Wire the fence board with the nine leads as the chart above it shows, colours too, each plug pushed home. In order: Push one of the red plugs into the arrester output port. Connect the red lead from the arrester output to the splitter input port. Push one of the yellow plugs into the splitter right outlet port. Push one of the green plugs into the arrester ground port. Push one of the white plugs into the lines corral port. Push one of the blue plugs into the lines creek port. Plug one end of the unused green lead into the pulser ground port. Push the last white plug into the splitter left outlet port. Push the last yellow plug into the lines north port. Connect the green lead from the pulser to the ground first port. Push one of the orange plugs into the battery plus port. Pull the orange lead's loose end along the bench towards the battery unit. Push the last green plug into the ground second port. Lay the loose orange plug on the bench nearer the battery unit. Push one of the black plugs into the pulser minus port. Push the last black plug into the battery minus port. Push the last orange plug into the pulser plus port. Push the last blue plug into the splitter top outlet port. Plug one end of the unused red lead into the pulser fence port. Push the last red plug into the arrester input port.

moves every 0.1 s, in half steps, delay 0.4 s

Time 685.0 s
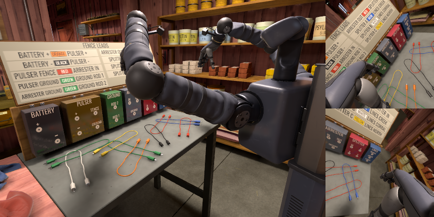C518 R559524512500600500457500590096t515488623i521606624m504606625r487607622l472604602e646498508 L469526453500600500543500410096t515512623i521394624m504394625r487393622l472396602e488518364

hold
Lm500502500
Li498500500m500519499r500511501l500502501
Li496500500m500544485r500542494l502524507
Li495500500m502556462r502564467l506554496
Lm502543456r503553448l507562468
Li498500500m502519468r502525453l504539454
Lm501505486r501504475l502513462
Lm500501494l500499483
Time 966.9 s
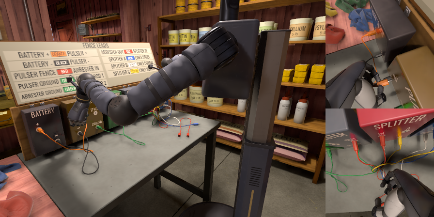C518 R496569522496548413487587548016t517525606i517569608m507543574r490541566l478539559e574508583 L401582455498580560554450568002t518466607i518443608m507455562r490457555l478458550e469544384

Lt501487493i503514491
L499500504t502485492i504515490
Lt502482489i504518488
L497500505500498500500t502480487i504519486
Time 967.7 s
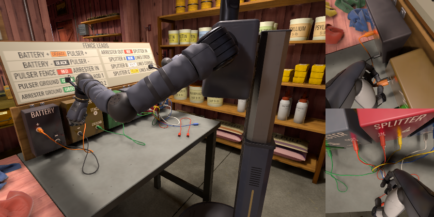C518 R496569522496548413487587548016t517525606i517569608m507543574r490541566l478539559e574508583 L399582457498580560553450568002t518466606i518443608m507455562r490457556l478458551e468543387

L486494518496478497500
L483496521496482499500
L483498521496488499500t504479487
L486498519
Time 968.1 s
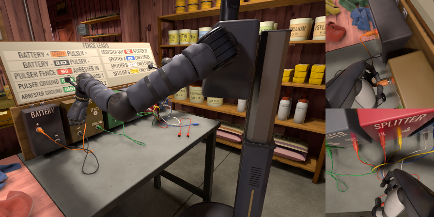C518 R496569522496548413487587549016t517525606i517569608m507543574r490541566l478539559e574508583 L398582458494581559548450573002t517466606i519443608m507455562r490457556l478458551e467543390

L488498518500498500500
hold
L490498518
hold
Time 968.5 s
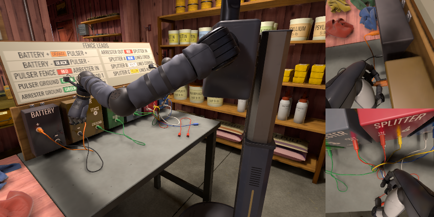C518 R496568522496549413487586549016t517525606i517569608m507543574r490541566l478539559e574508583 L396582459488583555537452580001t514465606i519443608m507455562r490457556l478458551e466541395

Lt507482490i504520488
R500504502502510500500 L496498511t503491496i501510495
R504506501506524501500 L505498505t500501500i500501500
R509508496512538502500 L508500502t500502500i500499500
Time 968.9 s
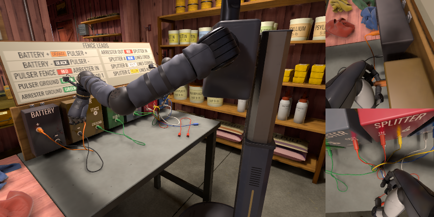C518 R496568522496549413487586549016t517525606i517569608m507543574r490541566l478539559e574508583 L396582459488583555535452580001t513465605i519442608m507455562r490457556l478458551e466540396

R514506491516550503500 L508498502500502498500t500503500i500498500
R521508486520560500500 L512486490505506497500t500504500i500497500
R522508482521568498500 L519472475509512494500t501509500i499490499m500501504r500501502l500501502
R521508480521570496500 L536462456515518489500t503507500i499491498m500502507r500502506l500502505
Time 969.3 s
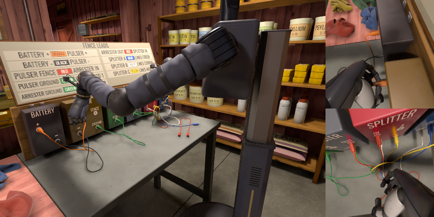C518 R496569522489550414491585551016t517525606i517569608m507543574r490541566l478539559e577508583 L396582459487583555536452580002t513465606i518442608m507455562r490457556l478458551e466541395

R518508481522572494500 L555456444519526486500t503505501m500502508r500501504l500501504
R516508483522572492500e399524485 L579466443520530484500t503502501i500499500m499500506r500503504
R516506483521572490500e383522475 L601478450520530482500m499499505r500502504l501501503
R515508485517572487500 L613488458520528482500
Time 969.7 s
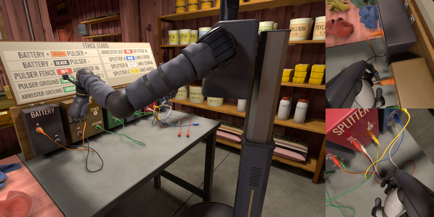C518 R500572519452563439520576562016t517525606i517569608m507543574r490541566l478539559e578508583 L400577457494580560539447575012t513472606i518434608m507456564r490458557l478459552e466541390

R517510485515572485500 L620494462518528481500t501500500l501501503
R518510483514572481500e400526452 L622496464516528481500m500500501r500500502
R518508483512572480500e408498452 L620498464514528481500l500500502
R516508483510570480500e421472459 L611498466514528481500r500499501
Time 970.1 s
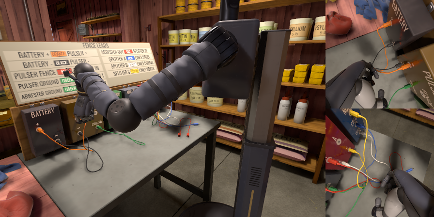C518 R502573517435572475551566556016t517525606i517569608m507543574r490541566l478539559e558513580 L416571446513571569545434560017t516475606i517430607m506457572r490460562l478460556e472543370

R515508485507570479500e440470463 L601498468512526480500r500499501
R515508487503570478500e466488476 L583498475510520484500
R517510487501570478500e486512487 L563498483506514489500
R517510487499570477500e500518498 L537500491504508493500
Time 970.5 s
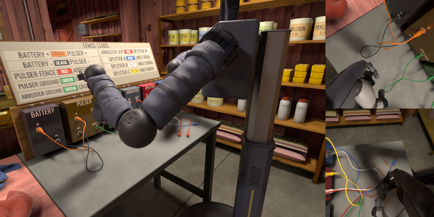C518 R507576515446581521584550521016t517525606i517569608m507543574r490541566l478539559e536517571 L445569438539558572546420540017t517475606i517431608m506456574r490461565l478461559e483545353

R515510487495570476500 L513500497501504496500
R515510487492568478500
R515510489490568479500
R517510489487568483500
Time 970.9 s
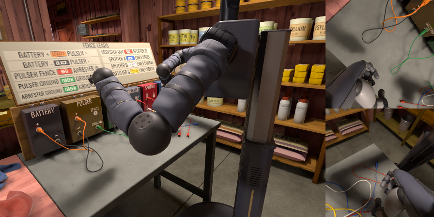C518 R511578513473586543591537481016t517525606i517569608m507543574r490541566l478539559e528515565 L461569433552550569542414529017t517475606i517431608m506456574r490460566l478461560e492544342

R517510489485568485500
R517508489484562486500e561524529
R514508491484556488500
R511506494487546493500
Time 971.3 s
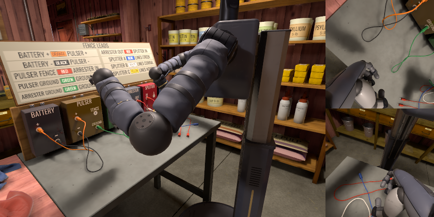C518 R516580509516590540569519430016t517525606i517569608m507543574r490541566l478539559e532519567 L463569432554548569541414528017t517475606i517431608m506456574r490460566l478461560e492543342

R509504496491534496500
R507502495495518497500
R502502498498506500500
L500500500
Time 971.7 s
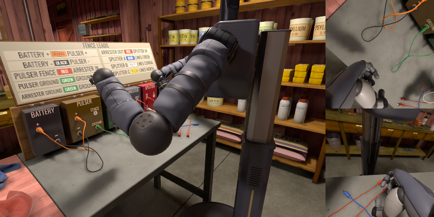C518 R520582507537591520537505407016t517525606i517569608m507543574r490541566l478539559e544524573 L463569432554549569541414528017t517475606i517431608m506456574r490460566l478461560e492543342

R500500500500500500500
hold
B500500494
R500500500 B500500480
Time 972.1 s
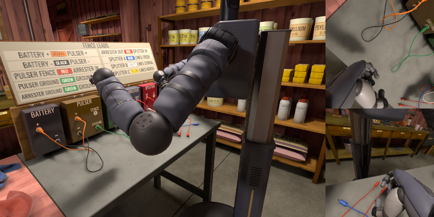C518 R522582506541591509521500402016t517525606i517569608m507543574r490541566l478539559e550524576 L463569432554549569541414528017t517475606i517431608m506456574r490460566l478461560e492543342

L500500502 B500500462
R501500504 L501500504 B500500448
B500500439
B500500434
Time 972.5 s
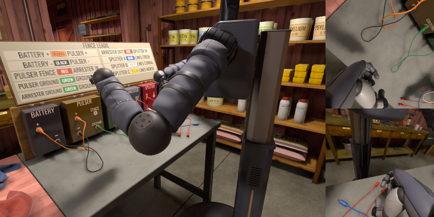C518 R522582506541591509520500402016t517525606i517569608m507543574r490541566l478539559e551524576 L463569433555548568542414528017t517475606i517431608m506456574r490460566l478461560e492543342

B500500435
L500500500 B500500442
R500500498 B500500454
B500500470
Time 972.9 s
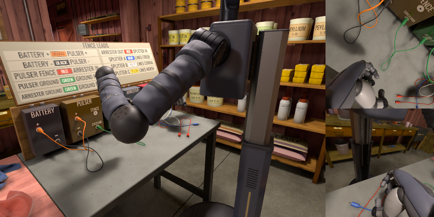C518 R533582514542591502504500400016t517525606i517569608m507543574r490541566l478539559e570524578 L463569452565548558546413521017t517475606i517431608m506456574r490460566l478461560e478544355

L499500496 B500500487
R496500497
hold
hold
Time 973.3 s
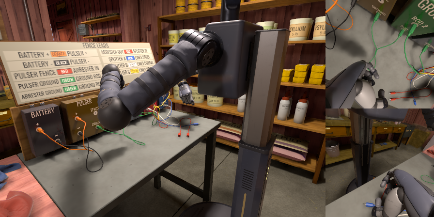C518 R546583520542591495487500401016t517525606i517569608m507543574r490541566l478539559e594524576 L466569470574549547548414513017t517475606i517431608m506456574r490460566l478461560e464544374

hold
hold
R502520500
R500542500
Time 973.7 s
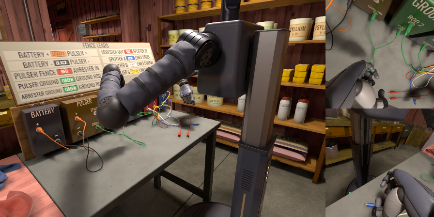C518 R546583520542591495486500401016t517525606i517569608m507543574r490541566l478539559e597524576 L466569471574549546549414513017t517475606i517431608m506456574r490460566l478461560e463543376

R500562500
R502576500
R502582500
R502578500
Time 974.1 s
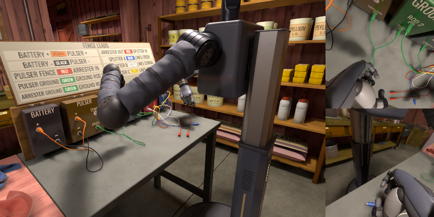C518 R546586520542591495486500401016t517525606i517569608m507543574r490541566l478539559e597525576 L466569471574549546549414513017t517475606i517431608m506456574r490460566l478461560e463543376

R500562500
R500546500
R500524500
hold
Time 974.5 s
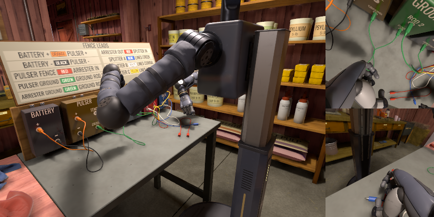C518 R547602520542590494486500401016t517525606i517569608m507543574r490541566l478539559e595532573 L466569471574549546549414513017t517475606i517431608m506456574r490460566l478461560e463543376

hold
hold
hold
R501504496498492500500
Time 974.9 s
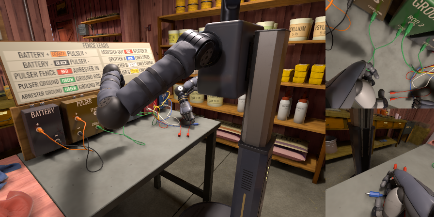C518 R546610520542591495486500401016t517525606i517569608m507543574r490541566l478539559e594536571 L466569471574549546549414513017t517475606i517431608m506456574r490460566l478461560e463543376

R504510493498484500500
R504514491500478500500
R504516489500474500500
R504522491500476500500
R504524493500482500500
R503522496500490500500
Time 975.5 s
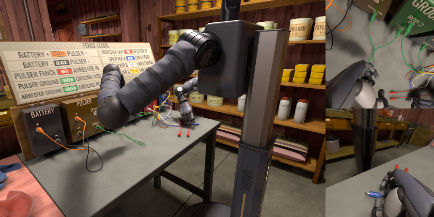C518 R547611519542591496492499400016t517525606i517569608m507543574r490541566l478539559e592537571 L466569471574549546549414513017t517475606i517431608m506456574r490460566l478461560e463543376

R502518498
hold
R500502500
hold
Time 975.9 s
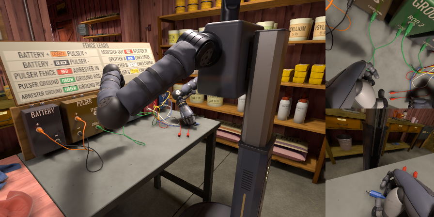C518 R547615518542591503508500400016t517525606i517569608m507543574r490541566l478539559e586540569 L466569471574549546549414513017t517475606i517431608m506456574r490460566l478461560e463543376

hold
Rt501505500i501495500
hold
Ri501495500
Ri500495500
Rt500501500i500495500
